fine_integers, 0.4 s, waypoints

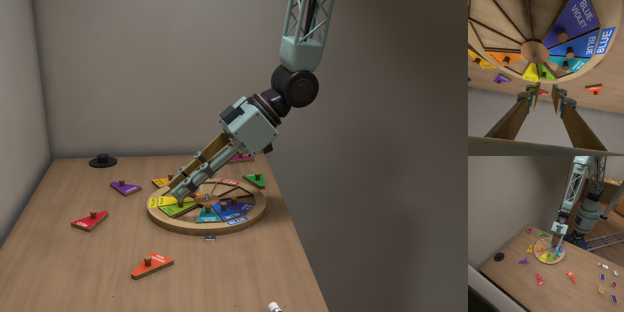R 725 465 78, 48 60 -64, -78 63 0, 34. Base. Camera -56 1310 577, 56 -75 -35, -80 -60 0
72521,46506,7758,-10038,20843,4620,3364,0,0,0

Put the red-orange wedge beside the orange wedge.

65195,60925,8787,-5316,22002,2493,3364,4,-14,2
